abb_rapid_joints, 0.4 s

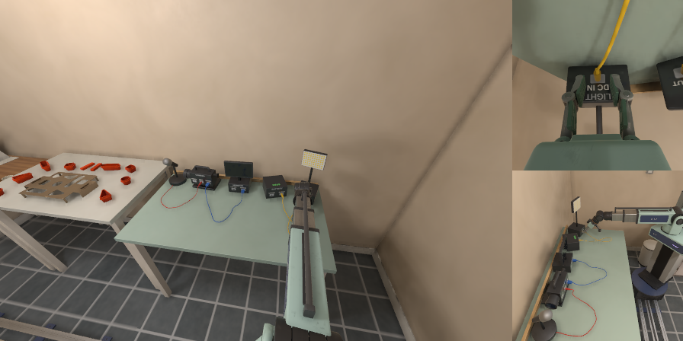R joints 42 84 89 71 -11 -49 19, 578 -530 54, 32 -50 -81, 84 54 0, 39. Torso joints 611. Base. Camera 32 125 819, 71 -41 -57, -50 -86 0
MoveAbsJ [42.5,84.2,89.2,70.7,-11.4,-49.4,19.3], vmax, fine, tool0;
g_MoveTo 39.3;
Set_torso [611.2];
Set_base [0.0,0.0,0.0];

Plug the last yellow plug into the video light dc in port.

MoveAbsJ [40.6,89.6,57.0,38.8,-12.4,-54.6,20.4], vmax, fine, tool0;
g_MoveTo 50.0;
